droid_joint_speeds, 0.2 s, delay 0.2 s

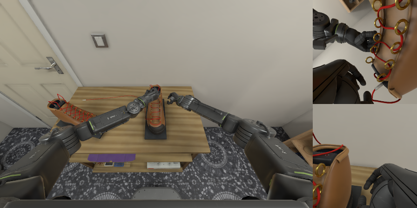R joints 53 28 -76 69 27 -24 91, 657 -76 120, 19 59 -79, 97 -22 7, 6, tips 14 26 90, 15 52 91, 6 37 62, -8 34 56, -18 33 50. L joints 47 28 -73 83 -59 -17 26, 653 23 224, 100 1 -7, -1 100 0, 6, tips 14 -26 90, 15 -53 92, 6 -36 62, -8 -34 55, -18 -33 50. Torso joints 848. Base. Head 0 50. Camera 132 0 714, 64 0 -77, 0 -100 0

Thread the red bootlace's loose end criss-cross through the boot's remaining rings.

[0.00, 0.00, 0.00, 0.00, 0.00, 0.00, 0.00, 0.92, 0.000, 0.000, 0.000, 0.000, 0.000, 0.000, 0.000, 0.000, 0.000, 0.000, 0.000, 0.000, 0.000, 0.000, 0.000, 0.08, 0.11, -0.12, 0.25, 0.26, -0.16, -0.18, 0.93, 0.000, 0.000, 0.000, 0.000, 0.000, 0.000, 0.000, 0.000, 0.000, 0.000, 0.000, 0.000, 0.000, 0.000, 0.000, 0.000, 0.000, 0.000, 0.00, 0.00, 0.00]
